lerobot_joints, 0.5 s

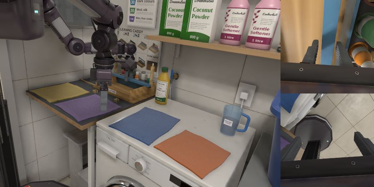R joints 95 56 -111 121 -74 -6 153, 384 -222 1044, 0 0 -100, 0 -100 0, 110. L joints 30 12 21 59 -13 -91 118, 570 425 933, 0 -1 -100, 77 64 0, 36. Torso joints 901. Base. Camera 367 -879 1321, 21 91 -35, 98 -19 8
{"right_j1.pos": 94.7, "right_j2.pos": 56.5, "right_j3.pos": -110.8, "right_j4.pos": 120.5, "right_j5.pos": -74.0, "right_j6.pos": -6.2, "right_j7.pos": 152.7, "right_grip.pos": 100, "left_j1.pos": 29.8, "left_j2.pos": 12.0, "left_j3.pos": 21.2, "left_j4.pos": 59.3, "left_j5.pos": -12.9, "left_j6.pos": -91.1, "left_j7.pos": 118.3, "left_grip.pos": 33, "t1.pos": 900.8, "forward.pos": 0.0, "left.pos": 0.0, "turn_left.pos": 0.0}

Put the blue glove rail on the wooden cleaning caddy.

{"right_j1.pos": 94.7, "right_j2.pos": 56.5, "right_j3.pos": -110.8, "right_j4.pos": 120.5, "right_j5.pos": -74.0, "right_j6.pos": -6.2, "right_j7.pos": 152.7, "right_grip.pos": 100, "left_j1.pos": 29.8, "left_j2.pos": 12.0, "left_j3.pos": 21.1, "left_j4.pos": 59.3, "left_j5.pos": -12.9, "left_j6.pos": -91.2, "left_j7.pos": 118.4, "left_grip.pos": 0, "t1.pos": 900.8, "forward.pos": 0.0, "left.pos": 0.0, "turn_left.pos": 0.0}
